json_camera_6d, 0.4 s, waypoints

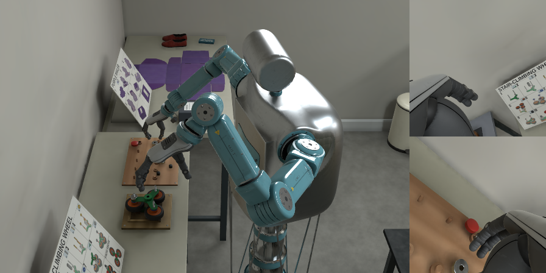R -225 0 2413, -1 82 58, -99 -9 11, 34, tips 15 22 124, 23 71 125, 6 71 125. L -99 105 1316, 0 82 58, 96 -16 24, 96, tips 15 12 123, 21 -106 124, 4 -106 125. Base. Camera 1437, 0 -82 -58
{"right": {"position": [-0.225, 0.000, 2.413], "rotation": [-0.139, 0.572, -0.809, -0.990, -0.086, 0.109], "gripper": 0.034, "thumb": [0.015, 0.022, 0.124], "index": [0.023, 0.071, 0.125], "middle": [0.006, 0.071, 0.125]}, "left": {"position": [-0.099, 0.105, 1.316], "rotation": [-0.290, -0.552, 0.781, 0.957, -0.164, 0.240], "gripper": 0.096, "thumb": [0.015, 0.012, 0.123], "index": [0.021, -0.106, 0.124], "middle": [0.004, -0.106, 0.125]}, "base": [0.000, 0.000, 0.000]}

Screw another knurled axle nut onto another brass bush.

{"right": {"position": [-0.226, 0.025, 2.431], "rotation": [-0.142, 0.571, -0.808, -0.990, -0.085, 0.114], "gripper": 0.034, "thumb": [0.014, 0.023, 0.124], "index": [0.023, 0.071, 0.125], "middle": [0.006, 0.071, 0.125]}, "left": {"position": [-0.099, 0.105, 1.317], "rotation": [-0.291, -0.552, 0.781, 0.957, -0.164, 0.240], "gripper": 0.096, "thumb": [0.015, 0.012, 0.123], "index": [0.021, -0.106, 0.124], "middle": [0.004, -0.106, 0.125]}, "base": [0.000, 0.000, 0.000]}
